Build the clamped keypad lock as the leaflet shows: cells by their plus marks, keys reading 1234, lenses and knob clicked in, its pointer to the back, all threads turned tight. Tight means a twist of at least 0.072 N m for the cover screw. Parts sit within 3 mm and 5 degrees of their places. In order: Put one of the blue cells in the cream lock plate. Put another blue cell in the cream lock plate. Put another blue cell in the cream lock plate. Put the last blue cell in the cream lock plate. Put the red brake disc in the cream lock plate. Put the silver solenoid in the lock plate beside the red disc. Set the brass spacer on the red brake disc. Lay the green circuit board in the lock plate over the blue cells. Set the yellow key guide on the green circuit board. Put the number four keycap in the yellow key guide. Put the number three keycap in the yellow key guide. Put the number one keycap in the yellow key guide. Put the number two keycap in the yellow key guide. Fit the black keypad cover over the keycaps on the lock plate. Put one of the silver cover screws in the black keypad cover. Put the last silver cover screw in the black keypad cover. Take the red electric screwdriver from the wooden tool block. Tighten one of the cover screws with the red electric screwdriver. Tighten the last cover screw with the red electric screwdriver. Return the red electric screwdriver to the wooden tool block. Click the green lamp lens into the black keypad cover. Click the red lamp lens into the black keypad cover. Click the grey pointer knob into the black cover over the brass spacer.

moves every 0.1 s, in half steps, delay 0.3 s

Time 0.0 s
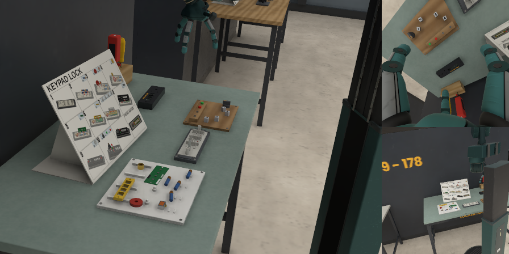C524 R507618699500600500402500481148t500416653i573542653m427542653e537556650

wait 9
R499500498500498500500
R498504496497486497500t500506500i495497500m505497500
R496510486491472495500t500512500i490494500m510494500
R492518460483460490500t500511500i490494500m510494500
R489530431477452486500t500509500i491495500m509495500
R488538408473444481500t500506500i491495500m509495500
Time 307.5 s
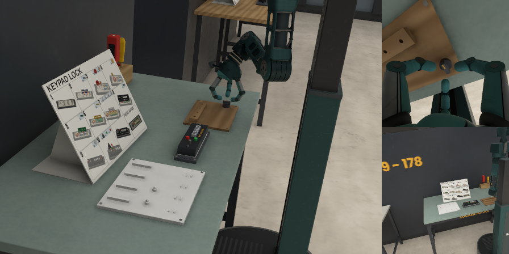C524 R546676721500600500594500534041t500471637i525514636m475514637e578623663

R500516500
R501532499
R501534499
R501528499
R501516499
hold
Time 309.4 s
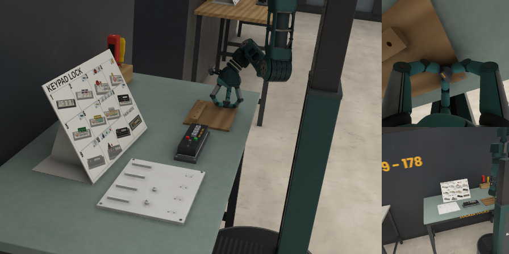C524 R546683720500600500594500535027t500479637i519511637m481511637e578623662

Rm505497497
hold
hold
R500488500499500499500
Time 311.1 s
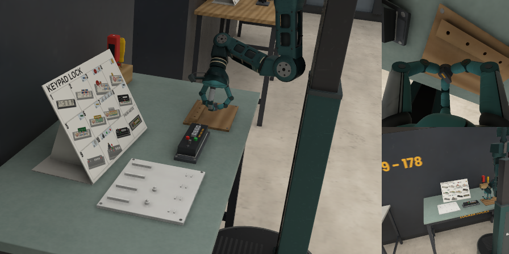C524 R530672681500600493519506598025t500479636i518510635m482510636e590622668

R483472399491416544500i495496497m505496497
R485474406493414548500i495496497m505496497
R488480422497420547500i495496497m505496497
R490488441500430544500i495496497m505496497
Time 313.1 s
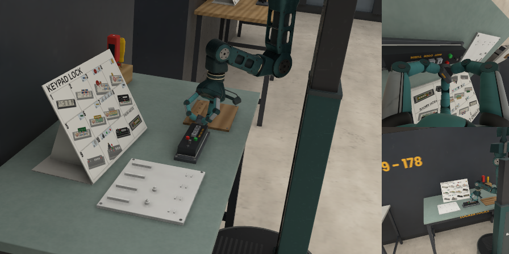C524 R516665630473580447469441426025t500479636i518510636m482510636e581624683

R492500482533438509500i495495497m505496497
R492500482531438508500i495495497m505496497
R492500482530438506500i495495497m505496497
R494498480528440505500i495495496m505496496
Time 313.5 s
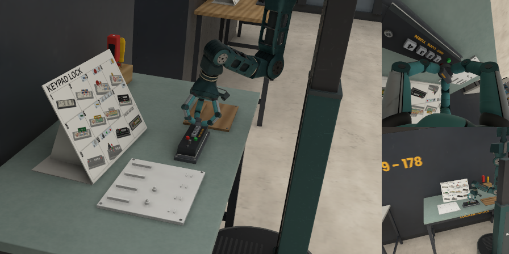C524 R515665627488590457515459410025t500479636i518510635m482510636e573624678

R494498480526440505500i495495496m505496497
R492500482523438505500i495495496m505496497
R492502482520436505500i495495496m505496497
R492502482517434505500i495495496m505496497
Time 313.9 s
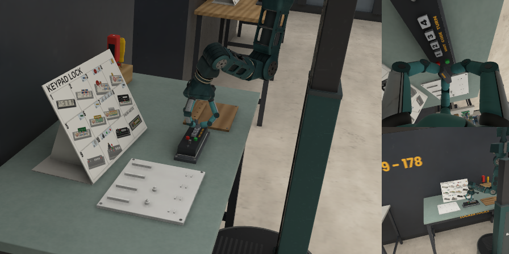C524 R514666623499597475555479419025t500479636i518510636m483510635e567624672

R494502480514432505500i495495496m505496497
R494502480513432507500i495495496m505496497
R494502480511432505500i495495497m504496497
R494502483509434505500i495495497m504496497
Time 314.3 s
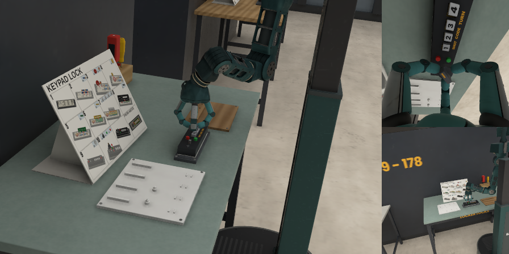C524 R512666620504599490587492452025t500479636i518510635m483510636e565623668

R494502483507438507500i495495497m504496497
R497502486506442508500i495495496m504495497
R497502489503456506500i495495496m504495497
R497506494497470503500i495495496m504495497
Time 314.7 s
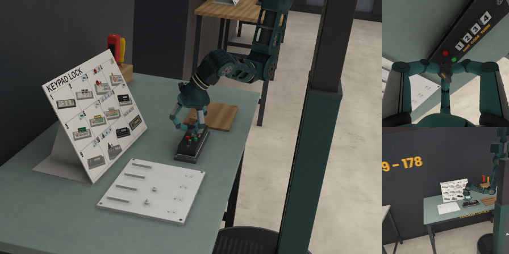C524 R511666616502600500600498499025t500479636i518510636m482510636e565623667

R497516497496482499500i495495496m504495497
R499524501496490496500i495495496m504495497
R499518501i495495496m504495497
R500508500i495495496m504495497
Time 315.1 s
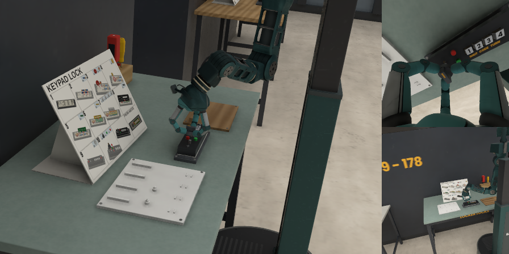C524 R510668614499600502596501528025t500479636i518510635m482510636e567623669

Ri495495496m504495497
Ri495495496m504495497
Ri496495497m504495497
Ri496495497m504495497
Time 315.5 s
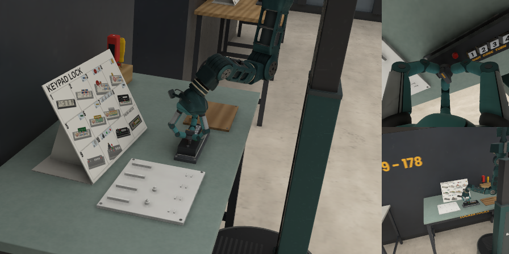C524 R510671614500600500595500531025t500479636i518510635m482510636e567623670

Ri496495497m504495497
Ri495494496m504495497
Ri495494496m504495497
Ri496494496m504495497
Ri496494497m504495497
R501502501501500499500i496494497m504495497
R501506501504500498500i496494497m504495497
R501512499i496494496m504495497
R501516499503500500500i496494496m504495497
R500518500i496494496m504495497
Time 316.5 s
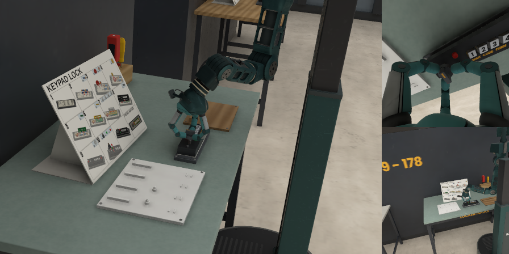C524 R510671614501600501595499531025t500479636i518510635m483510636e567623670

R500514500i496494497m504495497
R500508500i496494497m504495497
Ri496494497m504495497
Ri496494496m504495497
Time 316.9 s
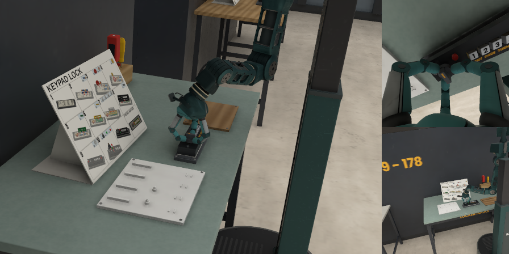C524 R510674614501600503595498531025t500479636i518510635m483510636e567623669

Ri496494496m504495497
Ri496494496m504495497
Ri496494497m504495497
Rt500505498i493493495m506493495
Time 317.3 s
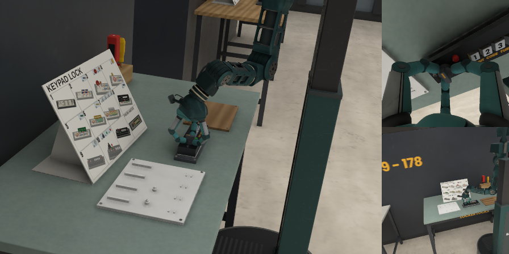C524 R510675614501600503595498531025t500479635i518510635m483510636e567623670

Rt500511494i486488489m514489489
Rt500517489i478484480m522485480
Rt500517488i478484479m522485479
Ri478484479m522485479
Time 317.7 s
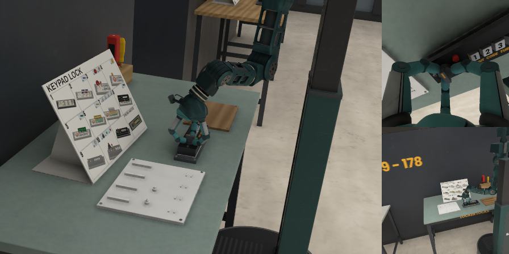C524 R510675614501600503595498531025t500480635i518510635m483510635e567623670

R500504500i477484479m522485479
R500508500t500516489i479485481m521485481
R500512500t500512492i483486485m517487486
R500516500t500514491i481485483m519486484
R500520500t500516490i478484481m521485481
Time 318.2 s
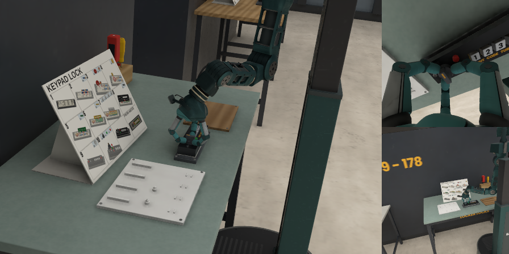C524 R510675614501600503595498531024t500480635i518510635m483510635e567623670

R500522500t500517489i478484480m522485480
R500522500t500517488m524486480
R500520500
R500516500i476486481
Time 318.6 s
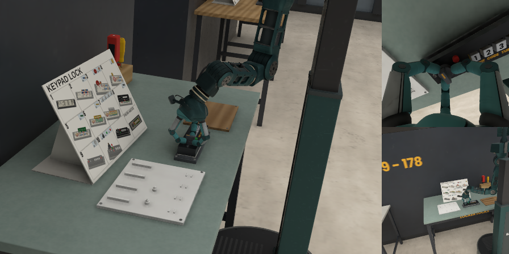C524 R510676614500600502595499531024t500480635i518510634m483510635e567623669

R500512500
R500506500
R500498500
R500496500
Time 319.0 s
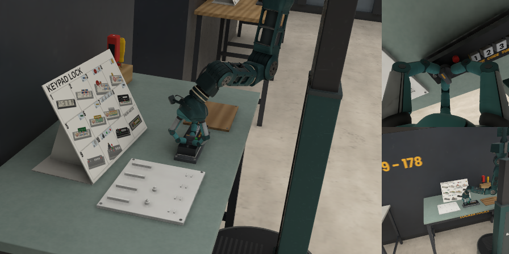C524 R510676614500600502595499531024t500480635i518510634m483510635e567623670

R500496500t500516488i478487481m522487480
R500494500t500514489i479488483m521488482
Rt500516488i477487481m523487480
Rt500517487i476486479m524486478
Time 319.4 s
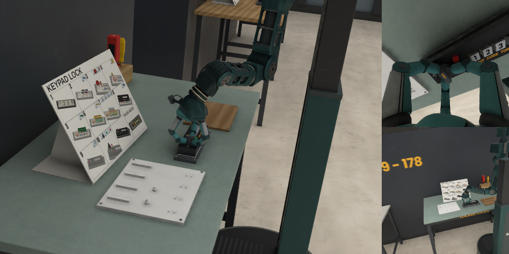C524 R510675614501600503595498531024t500480635i518510635m483510636e567624670

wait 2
Rt500509494i486492491m514492491
Rt500500499i499500500m501500500
Rt500499500i501500500m499500500
Rt500498500i501501500m499501500
Rt500498500i501501499m498501499
Rt500497500i502501499m498501499
Rt500494500i505503500m495503500
